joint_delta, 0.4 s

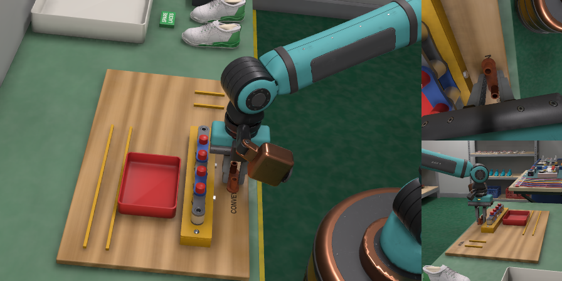R joints 0 -2 109 0 72 -67, 628 3 28, 0 0 -100, -92 38 0, 21. Camera 1132 929 972, -33 -70 -63, -93 35 10

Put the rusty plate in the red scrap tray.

R501502456500542499479
